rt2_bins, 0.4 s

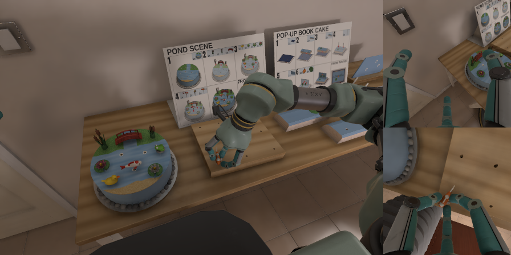R 384 -213 77, 7 23 -97, -28 -93 -24, 19, tips 0 -20 147, 11 7 147, -17 10 147. L 464 294 309, 76 -46 -46, -36 -89 28, 142, tips 0 82 147, 71 -41 147, -71 -41 147. Base. Head -19 46. Camera 101 -25 551, 65 -22 -72, -32 -95 0

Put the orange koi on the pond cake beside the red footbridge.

0 128 128 128 128 128 128 255 128 131 127 127 127 126 132 126 126 128 128 128 128 128 128 0 128 128 128 128 128 128 128 128 128 128 128 128 128 128
